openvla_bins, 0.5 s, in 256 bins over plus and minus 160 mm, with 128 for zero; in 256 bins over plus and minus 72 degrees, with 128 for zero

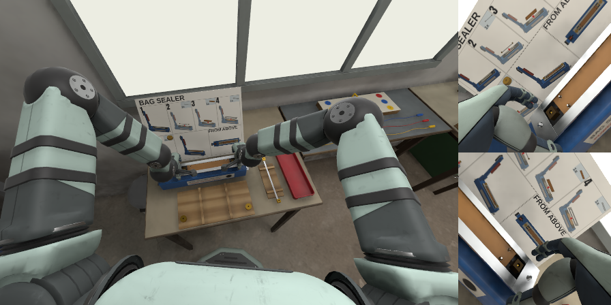R 33 26 769, -1 53 85, -19 -83 52, 69, tips 13 -1 105, 19 81 106, 6 80 106, -8 34 55. L -202 65 744, 0 53 85, 19 83 -52, 70, tips 12 2 104, 20 -80 105, 5 -81 105, -8 -34 55. Base. Head 4 57. Camera 756, 0 -54 -84

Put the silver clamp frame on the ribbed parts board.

128 130 132 128 128 128 202 128 131 128 128 126 128 128 125 128 128 128 128 128 130 131 128 128 128 196 128 124 128 128 132 128 128 132 128 128 128 128 128 128 128 128 128
